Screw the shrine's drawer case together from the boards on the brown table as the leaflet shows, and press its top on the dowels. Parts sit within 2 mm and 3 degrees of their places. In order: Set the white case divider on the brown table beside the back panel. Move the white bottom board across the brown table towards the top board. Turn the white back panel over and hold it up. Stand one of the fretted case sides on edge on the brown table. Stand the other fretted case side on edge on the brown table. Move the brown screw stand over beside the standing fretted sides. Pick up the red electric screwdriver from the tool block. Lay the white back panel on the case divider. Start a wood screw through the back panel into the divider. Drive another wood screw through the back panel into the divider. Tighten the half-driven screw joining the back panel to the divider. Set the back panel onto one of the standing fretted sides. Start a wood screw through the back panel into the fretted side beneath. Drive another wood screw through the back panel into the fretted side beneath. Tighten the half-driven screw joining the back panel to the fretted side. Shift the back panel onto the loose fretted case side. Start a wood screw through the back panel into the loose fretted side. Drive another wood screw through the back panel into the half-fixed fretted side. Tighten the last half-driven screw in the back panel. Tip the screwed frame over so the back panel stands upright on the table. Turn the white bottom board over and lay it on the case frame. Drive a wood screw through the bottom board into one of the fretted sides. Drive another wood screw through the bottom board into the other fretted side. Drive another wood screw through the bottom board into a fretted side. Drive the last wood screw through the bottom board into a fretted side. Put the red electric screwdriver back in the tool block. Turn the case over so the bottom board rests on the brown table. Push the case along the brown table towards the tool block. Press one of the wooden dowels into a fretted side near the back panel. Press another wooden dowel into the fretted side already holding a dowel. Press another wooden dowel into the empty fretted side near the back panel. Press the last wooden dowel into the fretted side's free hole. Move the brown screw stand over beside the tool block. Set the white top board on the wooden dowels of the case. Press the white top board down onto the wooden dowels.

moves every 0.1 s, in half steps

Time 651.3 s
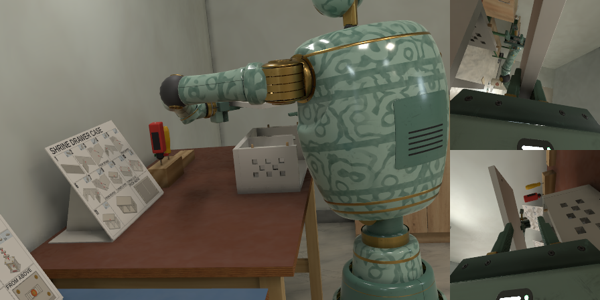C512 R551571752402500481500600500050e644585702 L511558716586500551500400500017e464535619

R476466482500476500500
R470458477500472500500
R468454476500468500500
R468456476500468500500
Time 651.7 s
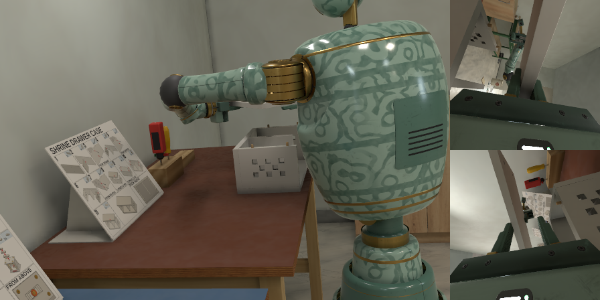C512 R545563748407500462500600500050e635577709 L511558716586500551500400500017e464535619

R464462475500474500500
R461472472500482500500
R458484469
R453494468
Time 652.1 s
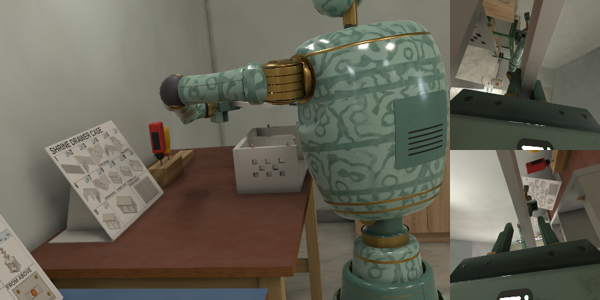C512 R537557743414500449500600500050e625570712 L511558716586500551500400500017e464535619

R460498474
R471498481502500501500
R486498488
R498498496500500500500
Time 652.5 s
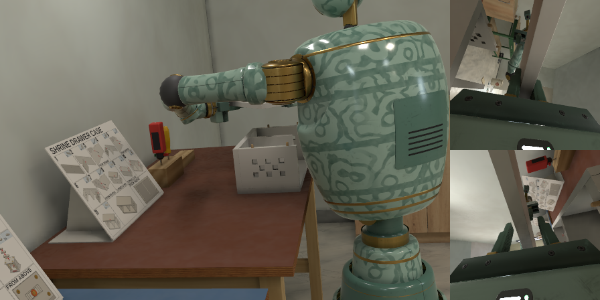C512 R530557739414500449500600500050e622571710 L511558716586500551500400500017e464535619

hold
hold
R501498498500500500460
R501498498500500500460
R500496497500500500460
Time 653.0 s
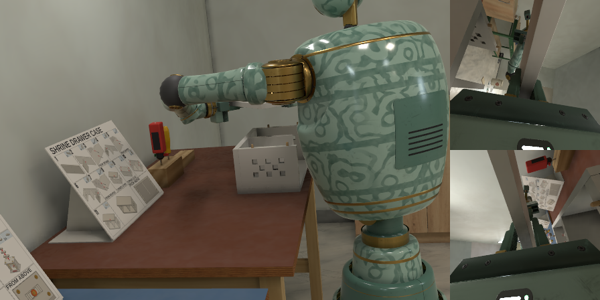C512 R530557739414500449500600500017e621571710 L511558716586500551500400500017e464535619

R500498497500500500483
hold
L503492497
R503498497
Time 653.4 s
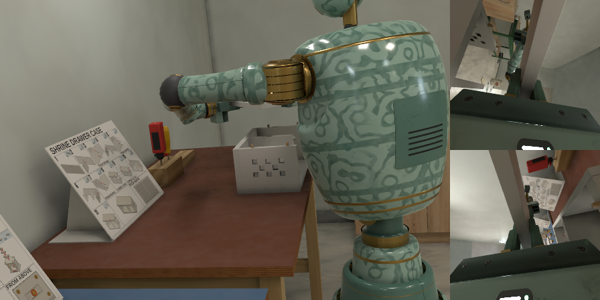C512 R530557739414499449499600499017e621571710 L511558716586500551500400500017e464535619

hold
hold
L501496498502500501533
hold
